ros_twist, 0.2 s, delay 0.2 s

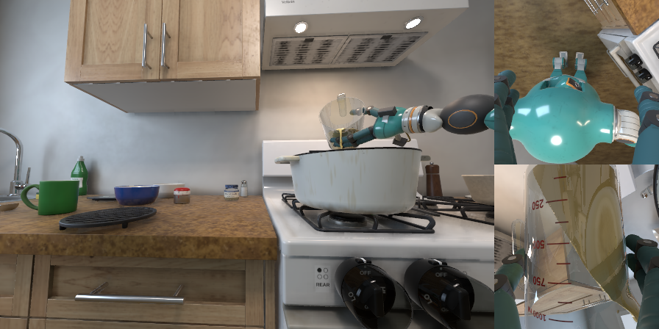R 329 -635 262, 94 -28 18, 30 50 -81, 107, tips 0 -62 149, 12 61 149, -12 63 148. L 300 -50 403, 0 0 -100, 0 -100 0, 126, tips 0 75 145, 12 -74 147, -12 -74 147. Camera 165 -60 106, 74 -67 7, -67 -74 0

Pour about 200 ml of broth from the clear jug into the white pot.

right_twist: {linear: {x: 0.000, y: 0.005, z: 0.010}, angular: {x: -0.16, y: -0.04, z: 0.00}}
right_gripper: {position: 0.093}
right_thumb: {thumb_x: 0.000, thumb_y: 0.000, thumb_z: 0.000}
right_index: {index_x: 0.000, index_y: 0.000, index_z: 0.000}
right_middle: {middle_x: 0.000, middle_y: 0.000, middle_z: 0.000}
left_twist: {linear: {x: 0.000, y: 0.000, z: 0.000}, angular: {x: 0.00, y: 0.00, z: 0.00}}
left_gripper: {position: 0.126}
left_thumb: {thumb_x: 0.000, thumb_y: 0.000, thumb_z: 0.000}
left_index: {index_x: 0.000, index_y: 0.000, index_z: 0.000}
left_middle: {middle_x: 0.000, middle_y: 0.000, middle_z: 0.000}
